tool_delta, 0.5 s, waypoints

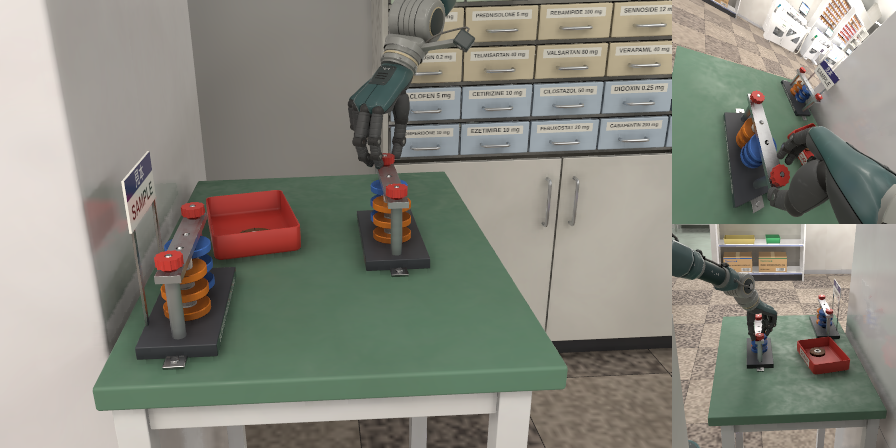R 69 289 1015, 1 100 0, -67 1 -74, 40, tips 15 19 125, 24 74 126, 6 74 125, -10 40 65, -22 39 59. Camera 406, -1 37 93, 100 3 0

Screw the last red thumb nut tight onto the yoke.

R499500501500500500482t500508500i499489500m500491500r500500500l500500500
